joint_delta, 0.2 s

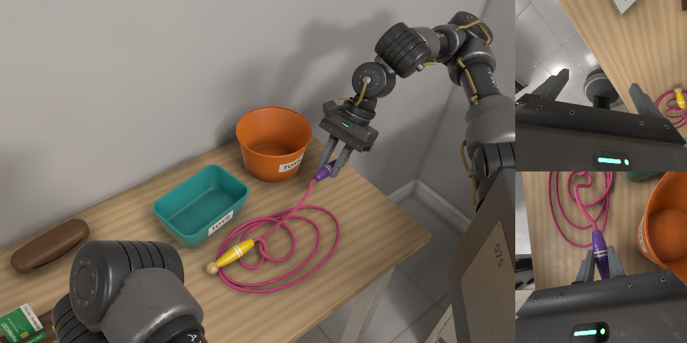R joints -16 92 39 141 -72 17 98, 361 -375 991, 30 39 -87, 79 -61 0, 23. L joints 120 10 -116 68 -84 35 143, 609 167 1055, 0 0 -100, 0 -100 0, 110. Torso joints 666. Camera 429 352 1720, 8 -68 -72, -99 -15 3

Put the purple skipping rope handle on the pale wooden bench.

R484440471504480446450477 L500501501502500499501500
